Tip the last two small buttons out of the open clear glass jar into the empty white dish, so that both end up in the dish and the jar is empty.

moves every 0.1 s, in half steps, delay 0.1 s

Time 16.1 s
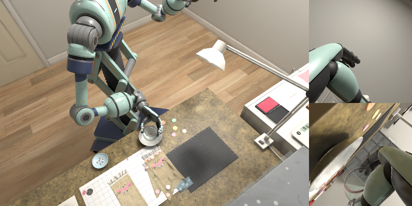C552 R471741381485503401596524486064t515510625i521587625m504589625r487586622e393700390 L539621476484495401409540513096t515512623i521394624m504394625r487393622e488690576

hold
R498492499502500496500
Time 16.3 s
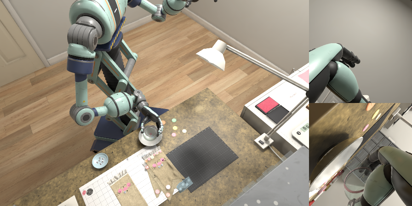C552 R471741381485503401596524486064t515510625i521587625m504589625r487586622e393700390 L539621476484495401409540513096t515512623i521394624m504394625r487393622e488690576

R501488498504500491500
R504480495510502483500
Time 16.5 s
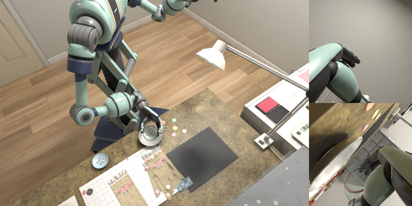C552 R471740381485504401596523486064t515510625i521587625m504589625r487586622e393700390 L539621476484495401409540513096t515512623i521394624m504394625r487393622e488690576

R507474494518506475500
R511470492520508472500
